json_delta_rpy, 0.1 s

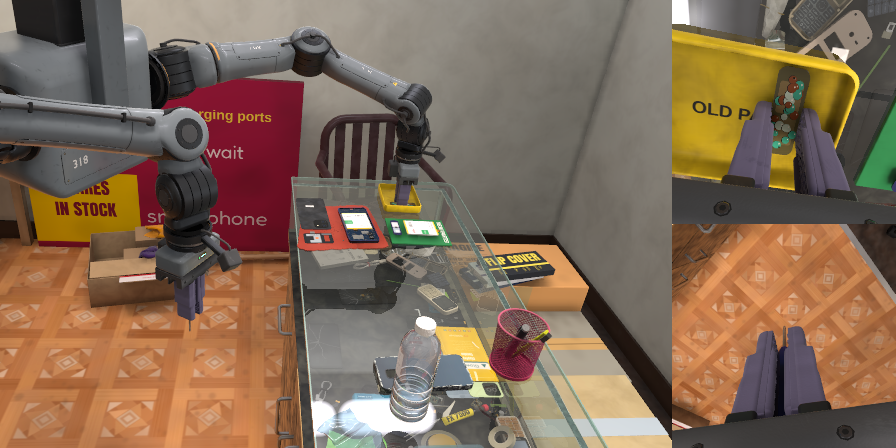R 441 -202 1109, 0 0 -100, 0 -100 0, 9. L 512 595 976, 0 1 -100, 51 -86 -1, 21. Base. Camera 937 -807 1723, -34 79 -50, 89 44 9

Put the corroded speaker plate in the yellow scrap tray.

{"right": {"grip": 0.00}, "left": {"position": {"x": 0.0, "y": 0.1, "z": 0.0}, "rotation": {"roll": -0.3, "pitch": 0.0, "yaw": 0.0}, "grip": 0.33}}
